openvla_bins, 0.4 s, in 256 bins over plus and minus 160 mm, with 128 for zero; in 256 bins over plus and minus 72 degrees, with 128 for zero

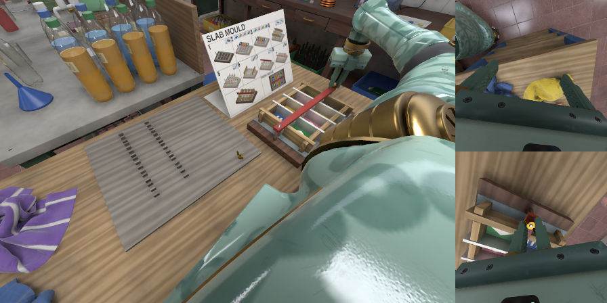R 419 -264 661, 2 59 80, 98 14 -13, 15. L -474 518 -8, -1 58 81, -98 18 -13, 110. Base. Head -48 54. Camera 1310, 0 -59 -81

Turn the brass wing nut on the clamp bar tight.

128 129 128 129 156 166 101 128 128 128 128 128 128 255 128 128 128 128 128
